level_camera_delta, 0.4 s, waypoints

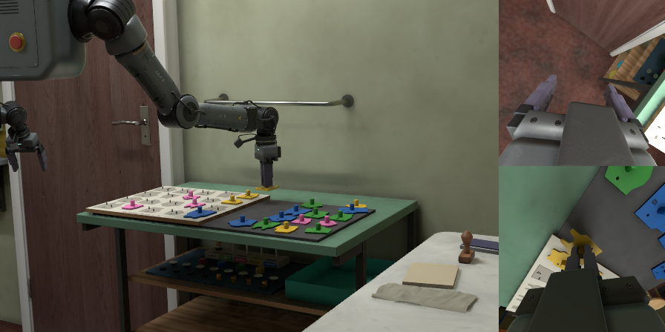R 43 424 2305, 1 100 0, 29 0 -96, 12. L -757 372 2448, 6 91 42, 99 0 -14, 94. Base. Camera 503, 0 16 99, 100 3 0

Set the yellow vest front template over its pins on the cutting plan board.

R370500584500488500488 L500500500 B500500500
